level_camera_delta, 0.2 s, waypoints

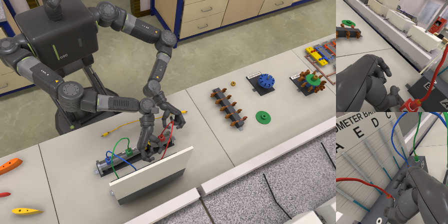R 25 976 359, 63 48 -60, -70 1 -72, 12, tips 17 27 106, 17 66 107, 6 43 74, -10 40 66, -22 39 60. L 97 1030 516, 2 48 -88, -100 1 -2, 13, tips 18 -27 106, 17 -67 107, 6 -43 74, -10 -40 66, -21 -39 59. Base. Camera 1120, 6 86 51, 100 -7 0

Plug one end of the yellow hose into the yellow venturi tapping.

R485485520502488525490t501505499i501495499m500500498r500500498l500500497 L505490525519514483496t500496500i501503500m500500500r500499499l500500501 B500500500
